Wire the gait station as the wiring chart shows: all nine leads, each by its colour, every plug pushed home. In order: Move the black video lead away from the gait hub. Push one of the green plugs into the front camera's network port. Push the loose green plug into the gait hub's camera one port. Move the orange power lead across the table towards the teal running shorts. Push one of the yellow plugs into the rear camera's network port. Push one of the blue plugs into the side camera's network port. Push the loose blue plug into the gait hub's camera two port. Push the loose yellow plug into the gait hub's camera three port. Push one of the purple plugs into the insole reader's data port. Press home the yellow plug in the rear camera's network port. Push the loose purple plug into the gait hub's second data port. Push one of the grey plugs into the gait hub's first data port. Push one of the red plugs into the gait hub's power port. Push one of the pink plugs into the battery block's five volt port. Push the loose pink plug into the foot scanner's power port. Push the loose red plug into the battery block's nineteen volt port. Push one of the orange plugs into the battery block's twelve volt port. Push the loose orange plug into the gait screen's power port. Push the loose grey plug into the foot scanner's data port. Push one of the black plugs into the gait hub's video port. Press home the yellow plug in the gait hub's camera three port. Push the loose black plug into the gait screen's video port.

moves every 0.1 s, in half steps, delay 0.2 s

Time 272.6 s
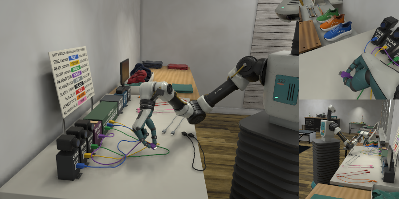C517 R504604459542586472418522447004t516533624i516560625m507545562r490543556l478542551e562596527

R427486592508570509500t501514495i502486495
R430488591506570510500t501512496i502488496
R431488592506570510500t502516495i503485494
R437488595505570512500t502518494i503482493
R445492600505570512500t502521492i503479491
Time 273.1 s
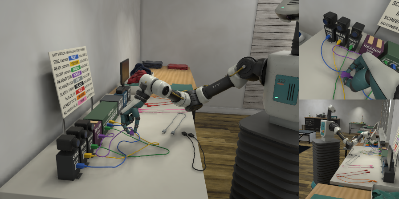C517 R481601486510591459402517514004t516533623i516560625m507545562r490543556l478542551e562585548

R462500607506570510500t503524490i503476489
R478506612508570509500t503527489i504474488
R494512612510570510500
R506516611512570511500t504526489i502474487
R513520614512568511500
